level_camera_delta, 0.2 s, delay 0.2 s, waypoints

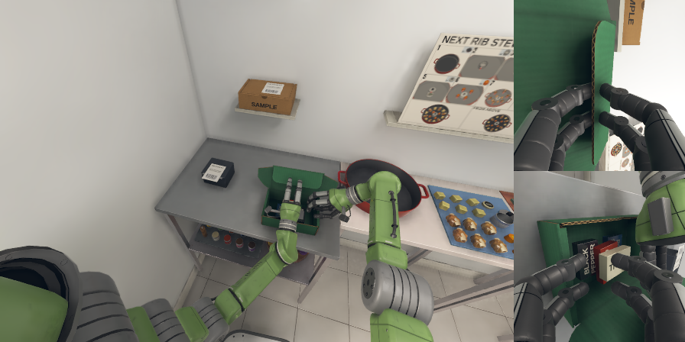R 217 655 429, -65 74 16, -73 -67 16, 26, tips 19 -21 147, 18 21 147, -18 21 147, -18 -21 147. L 143 580 497, 22 -33 92, -7 -94 -32, 0, tips 18 6 146, 18 -8 147, -18 -8 147, -18 6 145. Base. Camera 751, 0 72 69, 100 0 0

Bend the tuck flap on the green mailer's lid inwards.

R500506498498501499501i500500500m500500500r500481503 L497483490484500504500t500490495i500512494m500514493r500490496 B500500500
